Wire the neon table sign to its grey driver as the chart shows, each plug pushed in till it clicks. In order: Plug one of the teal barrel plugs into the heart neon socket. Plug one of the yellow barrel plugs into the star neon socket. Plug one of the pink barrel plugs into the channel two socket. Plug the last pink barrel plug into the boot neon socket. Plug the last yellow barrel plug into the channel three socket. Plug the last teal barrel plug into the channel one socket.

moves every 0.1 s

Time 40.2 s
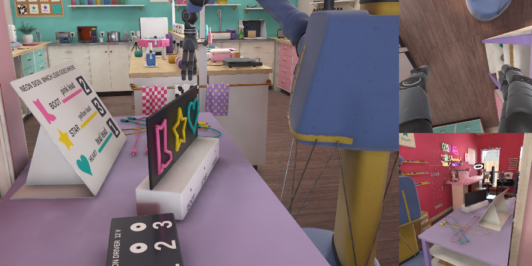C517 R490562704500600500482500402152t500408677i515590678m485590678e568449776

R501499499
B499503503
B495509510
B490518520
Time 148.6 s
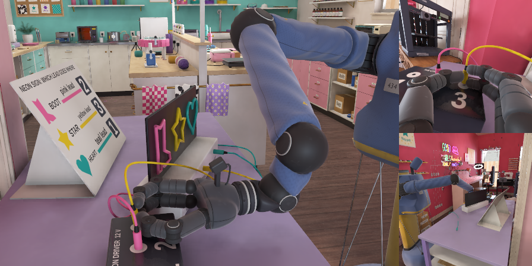C517 R472573389404499471471492595003t500486659i515511661m485512660e536507503

Rt500514491i500487492m500487493
hold
R501504500t500515490
R501500500
R501496500t500516489i500486491m500486492
R501491500
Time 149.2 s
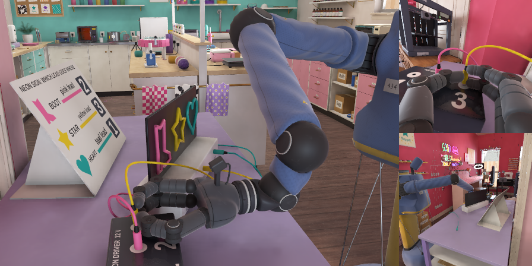C517 R472573389404500471471492595003t500486659i515511661m485512660e536506503

R501489501
hold
hold
hold
R502498500
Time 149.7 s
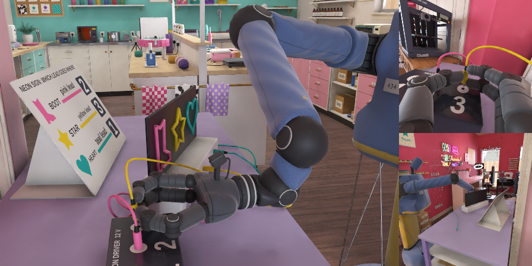C517 R471570389404500471471492595003t500486659i515511661m485512660e536505504

R502496500
R502495500
R501494500
R502491500
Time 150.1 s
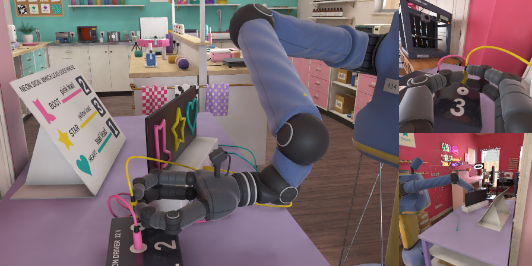C517 R472568389404500471471492595003t500486659i515511661m485512660e536504504

R503488500
R510484502500500499500
R518482503501500497500
R526488505503497489500
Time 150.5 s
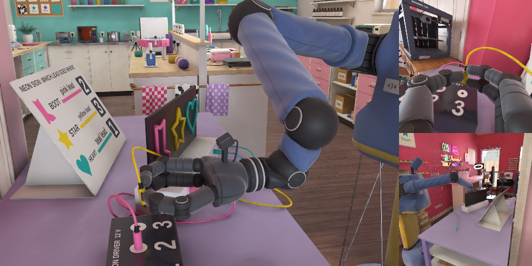C517 R476563390405504470470492595003t500486659i515511661m485512660e535501505

R530497506505494479500
R529503507506492471500
R528507506507492466500
R526509504508493464500
